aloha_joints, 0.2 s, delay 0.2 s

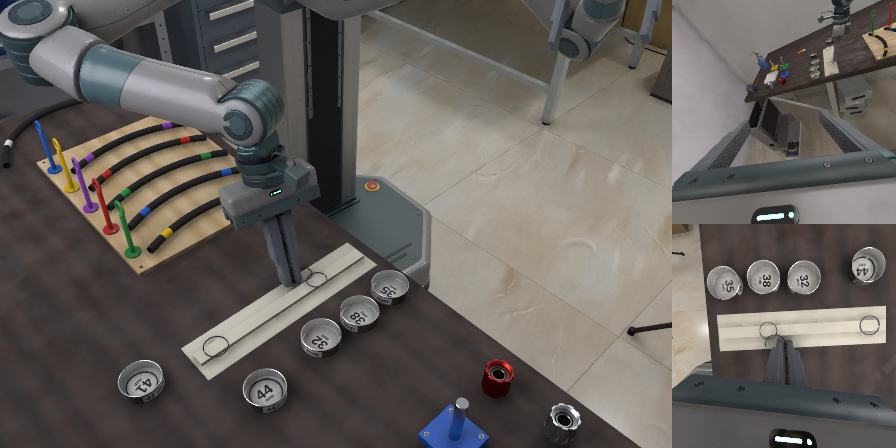R joints 41 79 -49 115 -107 75 40, 518 -500 15, 23 2 -97, -11 -99 -4, 5. L joints 41 24 -14 130 -113 89 -20, 579 71 250, 45 -76 -47, -89 -32 -33, 128. Torso joints 643. Camera 1058 -833 687, -59 46 -67, 61 79 0
[0.723, 0.422, -0.244, 2.271, -1.965, 1.557, -0.349, 1.00, 0.717, 1.384, -0.857, 1.999, -1.872, 1.302, 0.706, 0.04, 0.643]

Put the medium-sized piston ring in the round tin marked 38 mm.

[0.723, 0.423, -0.244, 2.272, -1.964, 1.557, -0.348, 1.00, 0.749, 1.381, -0.847, 2.033, -1.899, 1.355, 0.690, 0.05, 0.643]
